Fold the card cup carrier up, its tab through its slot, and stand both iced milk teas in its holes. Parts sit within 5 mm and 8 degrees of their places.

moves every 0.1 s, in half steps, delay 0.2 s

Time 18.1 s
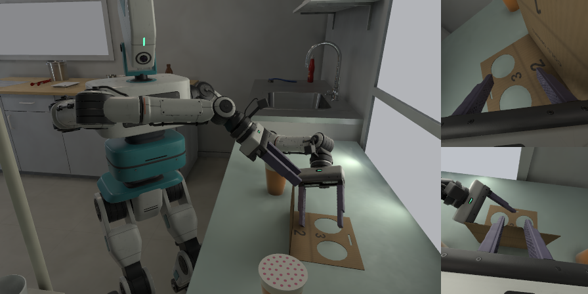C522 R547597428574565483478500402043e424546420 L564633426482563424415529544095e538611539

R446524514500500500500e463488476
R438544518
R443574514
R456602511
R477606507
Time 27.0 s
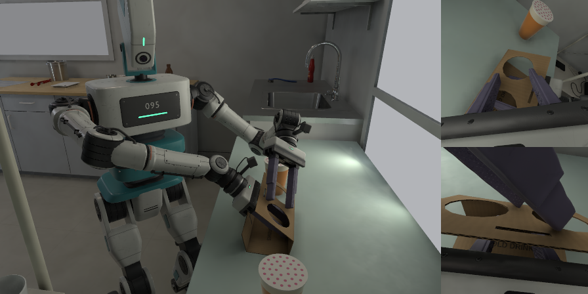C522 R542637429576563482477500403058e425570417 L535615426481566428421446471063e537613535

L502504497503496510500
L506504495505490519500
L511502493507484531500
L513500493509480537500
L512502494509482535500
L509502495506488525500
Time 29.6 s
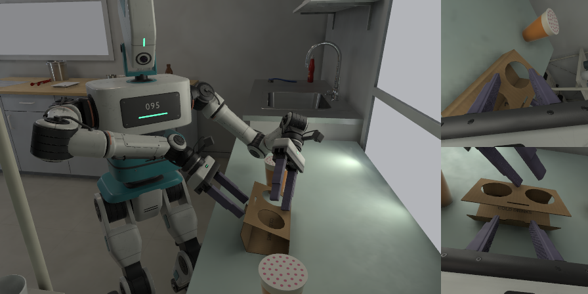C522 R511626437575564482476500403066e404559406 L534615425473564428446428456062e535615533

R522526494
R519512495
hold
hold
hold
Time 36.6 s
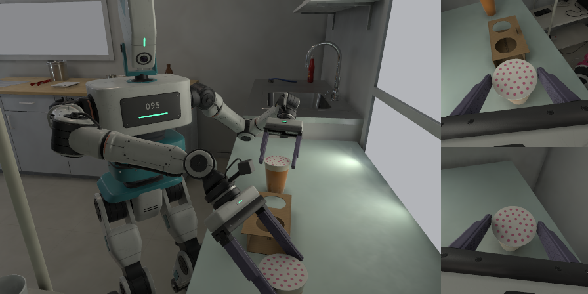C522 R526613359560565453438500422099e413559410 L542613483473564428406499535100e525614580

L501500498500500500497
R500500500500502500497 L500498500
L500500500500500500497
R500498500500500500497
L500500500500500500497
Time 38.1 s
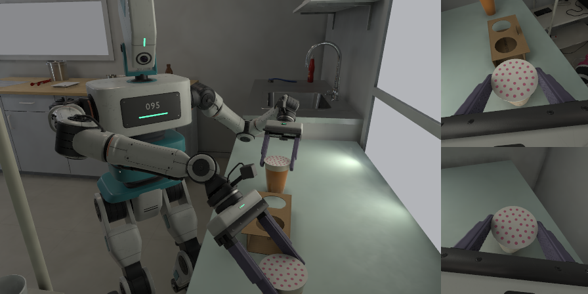C522 R526614358560564452438500422090e414560410 L542614482473564428406500535090e524615580

R502450524500498500500
R504434541500496500500
R502432552500496500500
R505436565498496499500
R506446573498496499500
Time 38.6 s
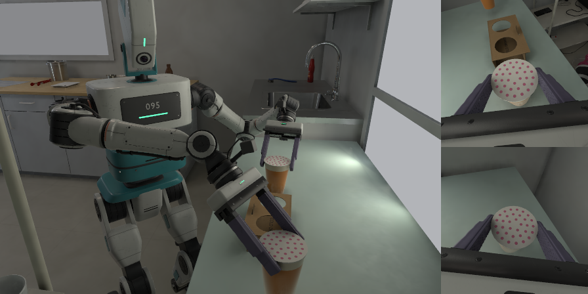C522 R527602365561565454439500421090e413554410 L542614482473564428406500535090e524614580

R506462583500494500500
R506476591500494500500
R508488597500494500500e506472512
R509494603500494500500e513476515
R507500602500494500500e513480515
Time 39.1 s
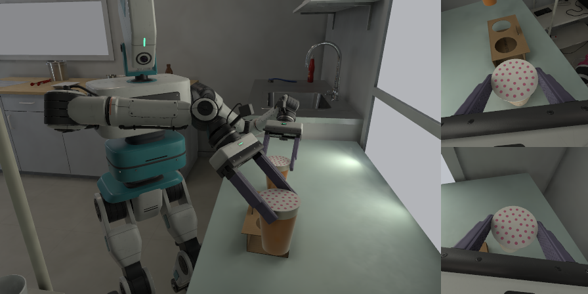C522 R528591387563564456443500418090e411544412 L542614482473564428406500535090e524615580

R506502596501494498500e518484516
R507504582500494500500
R505508565500494500500
R502508542
R502506524
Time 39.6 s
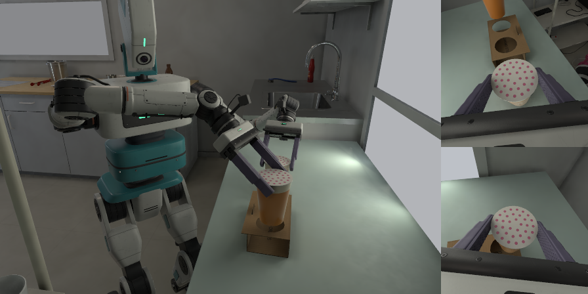C522 R530592413565564459447499415090e415539416 L542614482473564428406500535090e525615580

R501502511
hold
hold
R498506499
R500518500
R500532500
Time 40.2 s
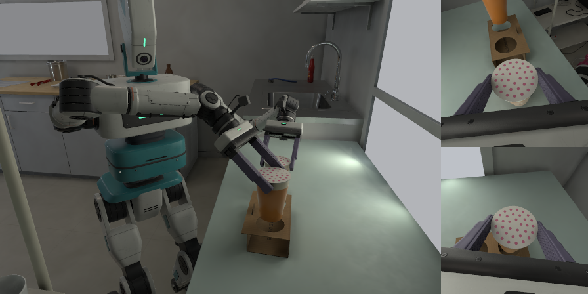C522 R531594417566564460448500414090e417539417 L542614482473564428406500535090e525615580

R499544502
R498552499
R500554500e510526497
R500546500e508520499
R500538500500500500513e506516499
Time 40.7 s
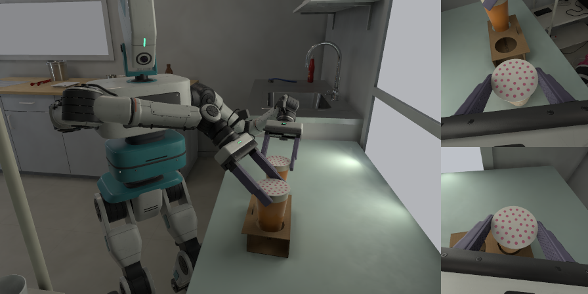C522 R531604417566564460448500414090e418545416 L542614482473564428406500535090e525615580

R497526500
R499512502
hold
hold
hold
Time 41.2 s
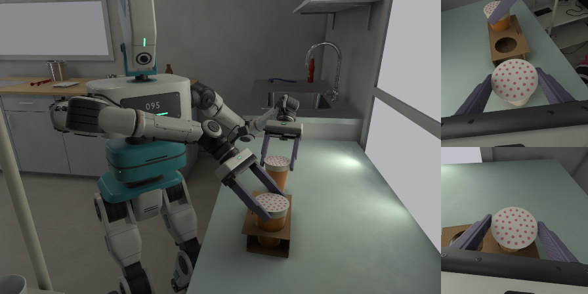C522 R531613417566564460448500414103e420549416 L542614482473564428406500535090e524615580

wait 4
R500502500
hold
hold
hold
R494492505 L500492500
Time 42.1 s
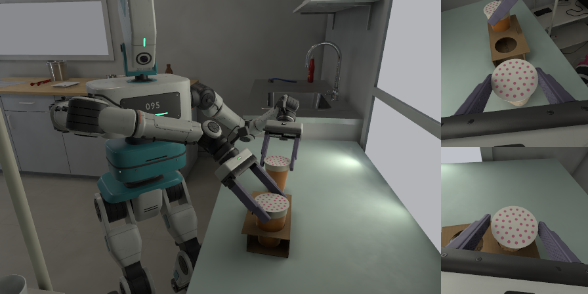C522 R531614417566564460448500414103e420549416 L542614482473564428406500535090e525615580

R484482511 L500482500
R472466516 L498460499
R459452524 L498440496
R448438531 L497424490500502500500
R444432533e460448497 L495420481500506500500
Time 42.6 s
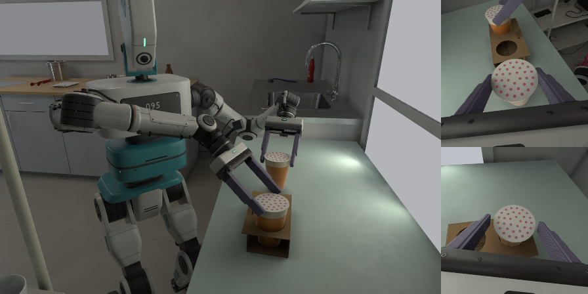C522 R526608420566564460448500414103e418546415 L542609482473564428406500535090e527613580

R446430534e460444502 L488432463497510500500
R450432532 L485452445497514500500
R462446523 L483472431500516500500e546440460
R472462516 L480488424500518500500
R481476511 L479496416497520500500
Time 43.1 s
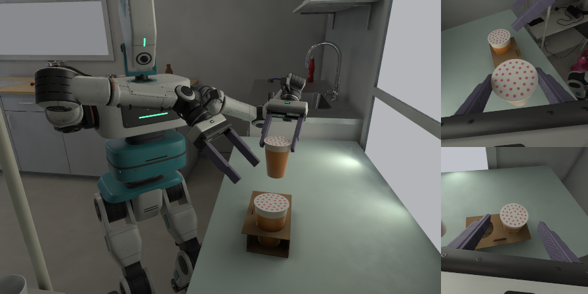C522 R512590429566564460448500414103e407534414 L539592472467565431410499543090e540596575

R491488505 L476500408497522500500
L475502412497522500500
R500498500 L476506426497518500500
L483508447498512499500
L489506466498508499500
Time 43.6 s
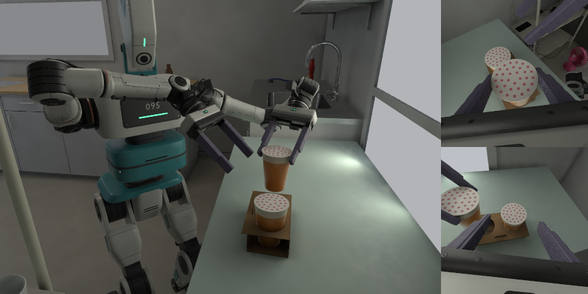C522 R509586430565564460448500414103e404530415 L533592449454565439420499560090e548593551

L495504484
hold
hold
hold
L497498500
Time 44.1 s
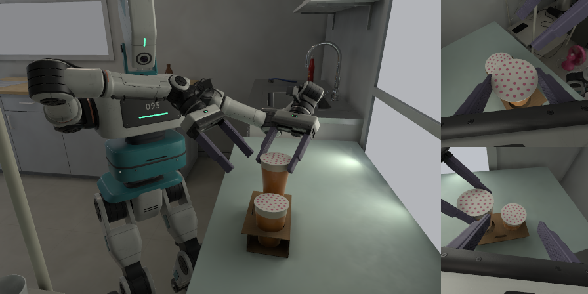C522 R509586430565564460448500414103e404530415 L532594443451565441423500564090e548594541

L498506499
L500516500
L500532500
L501544498
L501552498
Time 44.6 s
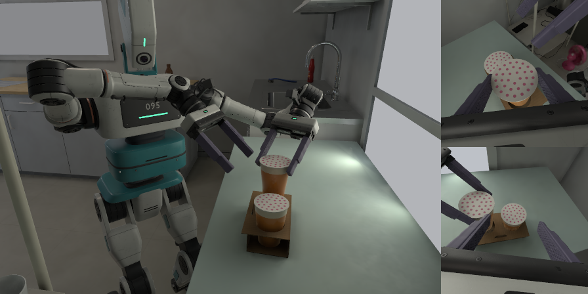C522 R509586430565564460448500414103e404530415 L531597442451564441423500564090e548595542

L500554500
L499548502e489524511
L500538500500500500514
L500524500
L500512500
